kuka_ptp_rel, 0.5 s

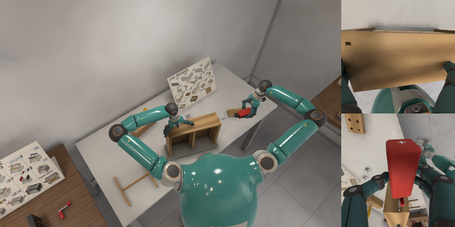R joints 138 91 -116 104 -53 78 20, 441 -300 276, -3 25 -97, -98 -19 -2, 34, tips 0 -22 142, 12 30 148, -12 30 148. L joints 113 77 -74 127 -68 78 -7, 376 140 264, 4 -19 -98, 14 -97 20, 126, tips 0 91 134, 12 -91 135, -12 -91 136. Torso joints 449. Base. Camera -337 269 1403, 60 -7 -80, -13 -99 -2

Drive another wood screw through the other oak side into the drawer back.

R: PTP_REL {A1 0.15, A2 -0.99, A3 0.62, A4 1.57, A5 0.08, A6 -0.96, A7 2.39}
R: GRIP(19.7)
L: PTP_REL {A1 -0.05, A2 0.15, A3 0.01, A4 0.05, A5 0.02, A6 -0.03, A7 -0.11}
L: SET_thumb({thumb_x 0.0, thumb_y 1.0, thumb_z 0.5})
